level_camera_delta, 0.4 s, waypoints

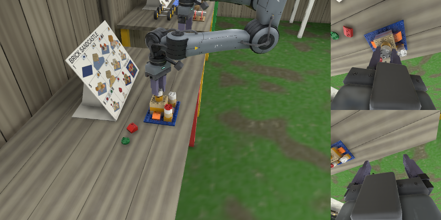R 92 430 1132, 0 100 0, 37 0 93, 94. L -27 549 827, 0 100 0, 65 0 76, 31. Base. Camera 660, 0 62 79, 100 0 0

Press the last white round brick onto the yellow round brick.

L501503500500500500470 B500500500
